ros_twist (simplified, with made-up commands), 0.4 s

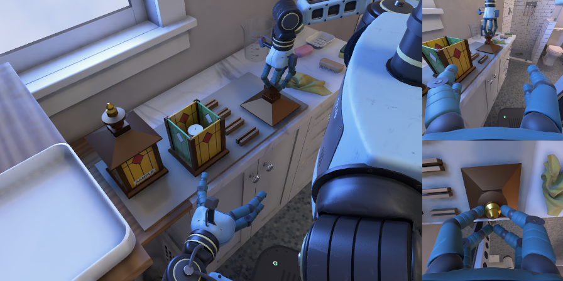R 284 -388 125, 0 0 -100, -48 -88 0, 23, tips 18 -19 130, 19 20 131, -19 8 127, -19 -7 127. L 274 54 151, -1 -97 -24, -100 1 0, 112, tips 19 66 131, 19 -66 131, -19 -66 131, -19 66 131. Base. Camera 152 367 700, 30 -59 -74, -92 -40 -6

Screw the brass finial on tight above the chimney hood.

right_twist: {linear: {x: 0.003, y: -0.039, z: 0.001}, angular: {x: 0.00, y: -0.01, z: 2.20}}
right_gripper: {position: 0.035}
right_thumb: {thumb_x: 0.000, thumb_y: -0.013, thumb_z: 0.001}
right_index: {index_x: 0.000, index_y: 0.011, index_z: 0.001}
right_middle: {middle_x: 0.000, middle_y: 0.037, middle_z: 0.009}
right_ring: {ring_x: 0.000, ring_y: -0.040, ring_z: 0.009}
left_twist: {linear: {x: -0.001, y: 0.000, z: 0.000}, angular: {x: 0.00, y: 0.00, z: 0.00}}
left_gripper: {position: 0.112}
left_thumb: {thumb_x: 0.000, thumb_y: 0.000, thumb_z: 0.000}
left_index: {index_x: 0.000, index_y: 0.000, index_z: 0.000}
left_middle: {middle_x: 0.000, middle_y: 0.000, middle_z: 0.000}
left_ring: {ring_x: 0.000, ring_y: 0.000, ring_z: 0.000}
cmd_vel: {linear: {x: 0.000, y: 0.000}, angular: {z: 0.000}}
